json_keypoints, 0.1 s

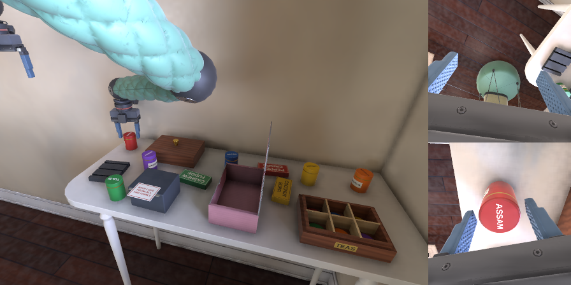R 854 -155 67, 0 0 -100, -2 -100 0, 68. L 751 158 350, 0 0 -100, 0 -100 0, 110. Base. Camera -23 -516 505, 88 -2 -47, -1 -100 1
{"right": {"points": [854.0, -155.7, 186.8, 854.8, -111.4, 66.9, 852.9, -199.5, 66.7]}, "left": {"points": [750.8, 158.2, 470.3, 750.5, 93.2, 350.3, 750.5, 223.2, 350.4]}, "base": [0.0, 0.0, 0.000]}

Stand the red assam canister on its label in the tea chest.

{"right": {"points": [853.8, -155.6, 179.1, 855.0, -111.2, 59.2, 853.0, -199.3, 59.0]}, "left": {"points": [750.6, 158.0, 470.5, 750.4, 93.1, 350.4, 750.4, 223.1, 350.6]}, "base": [0.0, -0.1, 0.000]}
